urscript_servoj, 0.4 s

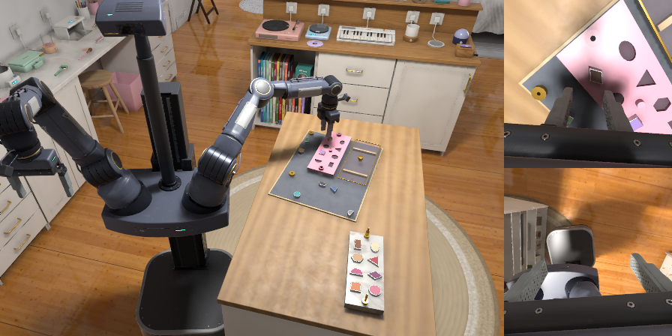R joints -12 11 14 67 -22 110 20, 395 -203 1285, 0 0 -100, 0 -100 0, 110. L joints -21 -59 -99 49 -55 84 2, -309 657 955, 0 0 -100, 94 34 0, 40. Torso joints 531. Base. Camera 1144 317 1983, -76 1 -65, 2 100 -1
servoj([-0.2116, 0.1836, 0.2450, 1.1723, -0.3822, 1.9273, 0.3471]) # right
rq_move(0) # right
servoj([-0.3708, -1.0366, -1.7206, 0.8555, -0.9592, 1.4721, 0.0351]) # left
rq_move(163) # left
set_torso([0.531])
set_base([0.000, 0.000, 0.0000])

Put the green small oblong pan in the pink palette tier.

servoj([-0.1782, -1.0430, -1.6451, 1.0726, -0.9689, 1.4237, -0.2491]) # left
